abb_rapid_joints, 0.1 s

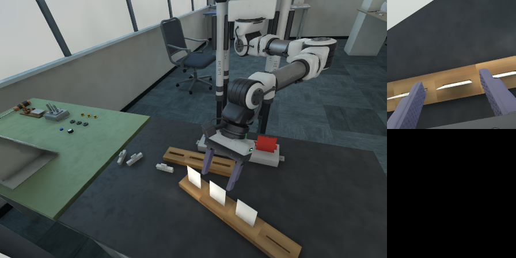R joints -44 95 90 85 93 61 -17, 919 -35 130, 44 -22 -87, -44 -90 0, 70. Torso joints 611. Base. Camera 1205 16 523, -74 -27 -62, -27 96 -9
MoveAbsJ [-43.8,94.7,90.5,84.5,93.3,61.2,-16.6], vmax, fine, tool0;
g_MoveTo 69.6;
Set_torso [611.4];
Set_base [0.0,0.0,0.0];

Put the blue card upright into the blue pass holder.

MoveAbsJ [-43.6,94.1,91.0,84.3,94.1,60.3,-16.5], vmax, fine, tool0;
Set_base [-0.2,-0.1,0.0];
